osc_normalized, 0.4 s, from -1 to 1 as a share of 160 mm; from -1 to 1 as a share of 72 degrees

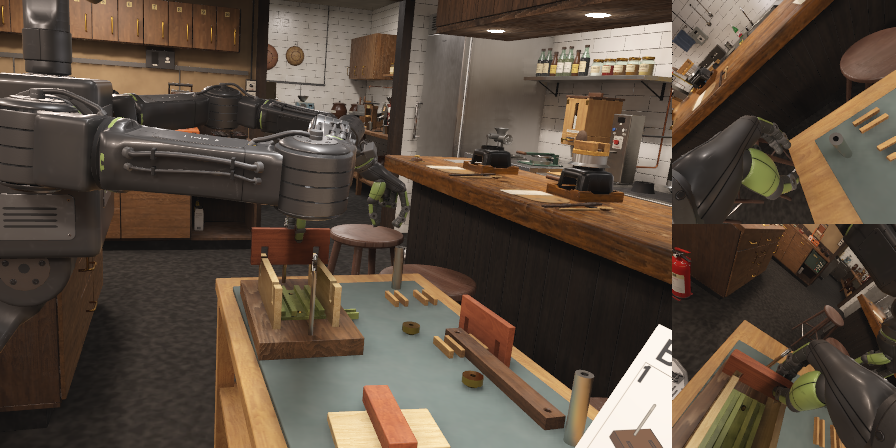R 431 79 158, -4 2 -100, 6 100 2, 7, tips 15 37 125, 24 58 126, 6 59 125, -10 43 56, -22 42 51. L 676 240 145, 0 0 -100, -100 0 0, 36, tips 15 -21 125, 24 -72 125, 6 -73 125, -10 -40 66, -21 -39 59. Base. Camera 179 -949 422, 29 93 -22, 96 -29 7

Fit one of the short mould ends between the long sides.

[0.001, 0.001, -0.107, 0.000, 0.000, 0.000, 1.00, 0.000, 0.000, 0.000, 0.000, 0.000, 0.000, 0.000, 0.000, 0.000, 0.000, 0.000, 0.000, 0.000, 0.000, 0.000, 0.000, 0.000, 0.000, 0.000, 0.000, 0.000, 0.25, 0.000, 0.000, 0.000, 0.000, 0.000, 0.000, 0.000, 0.000, 0.000, 0.000, 0.000, 0.000, 0.000, 0.000, 0.000, 0.000, 0.000, 0.000]
